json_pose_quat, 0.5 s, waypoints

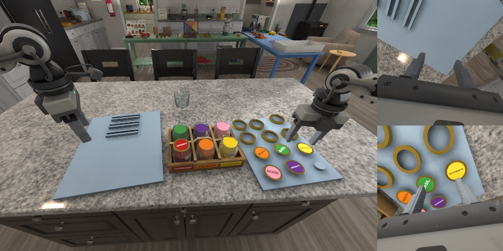R 502 -305 73, 0 1 -100, -1 -100 -1, 65. L 363 342 154, 0 0 -100, -76 -65 0, 62. Base. Head 9 42. Camera 123 13 426, 74 12 -67, 16 -99 0
{"right": {"position": [0.502, -0.305, 0.073], "rotation": [0.003, -1.000, 0.003, 0.001], "gripper": 0.065}, "left": {"position": [0.363, 0.342, 0.154], "rotation": [0.001, 0.908, -0.418, 0.001], "gripper": 0.062}, "base": [0.000, 0.000, 0.000], "head": [0.156, 0.730]}

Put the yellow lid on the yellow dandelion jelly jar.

{"right": {"position": [0.512, -0.347, 0.065], "rotation": [0.000, -1.000, 0.000, 0.000]}, "left": {"rotation": [0.002, 0.908, -0.420, -0.001]}, "head": [0.158, 0.730]}
